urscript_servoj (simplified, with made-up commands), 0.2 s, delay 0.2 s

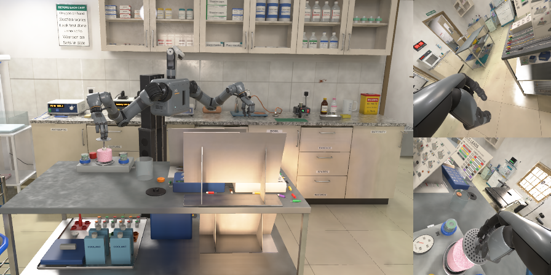R joints -47 14 88 123 76 -90 -21, 8 -644 196, 2 0 -100, 82 -58 1, 13, tips 16 35 123, 25 66 125, 6 62 124, -14 42 56. L joints 10 57 0 130 56 -83 21, 520 286 222, 1 0 -100, -95 30 -1, 12, tips 17 -27 123, 25 -66 125, 6 -44 75, -13 -40 67. Torso joints 697. Base. Camera 1360 -2064 656, -43 87 -24, 89 45 2
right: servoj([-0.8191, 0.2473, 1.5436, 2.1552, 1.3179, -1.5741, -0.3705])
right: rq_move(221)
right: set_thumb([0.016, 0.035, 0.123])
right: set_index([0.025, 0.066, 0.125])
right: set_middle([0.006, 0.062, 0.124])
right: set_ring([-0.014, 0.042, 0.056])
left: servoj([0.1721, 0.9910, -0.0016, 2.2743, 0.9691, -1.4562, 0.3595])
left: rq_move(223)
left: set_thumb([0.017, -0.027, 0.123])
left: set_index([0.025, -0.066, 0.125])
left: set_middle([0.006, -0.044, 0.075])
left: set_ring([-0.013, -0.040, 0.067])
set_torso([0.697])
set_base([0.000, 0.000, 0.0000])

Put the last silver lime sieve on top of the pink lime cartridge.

right: servoj([-0.7924, 0.2157, 1.5152, 2.1478, 1.2781, -1.5541, -0.4049])
right: rq_move(254)
right: set_thumb([0.017, 0.044, 0.120])
right: set_index([0.025, 0.061, 0.124])
right: set_middle([0.006, 0.058, 0.123])
right: set_ring([-0.013, 0.042, 0.056])
left: servoj([0.1748, 0.9919, -0.0008, 2.2744, 0.9713, -1.4587, 0.3605])
left: set_middle([0.006, -0.044, 0.074])
left: set_ring([-0.013, -0.040, 0.066])
set_torso([0.696])
set_base([0.000, 0.000, -0.0001])
